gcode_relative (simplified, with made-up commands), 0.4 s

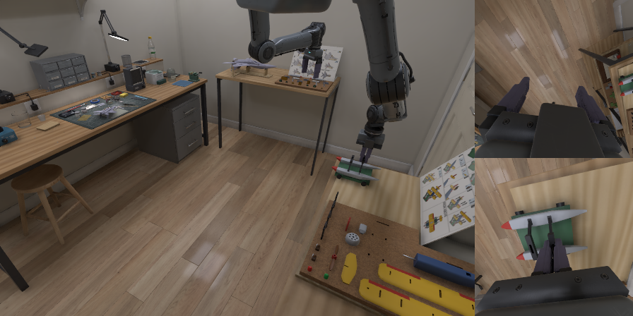R 401 -127 921, 0 0 -100, 62 -79 -1, 9. L 448 383 1144, 0 0 -100, 0 -100 0, 94. Base. Camera -464 -789 1534, 33 77 -55, 92 -38 1

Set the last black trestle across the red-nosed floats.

T1 G91 G1 X0.1 Y-0.1 Z-2.2 A0.0 B-0.4 C0.2 S0.0
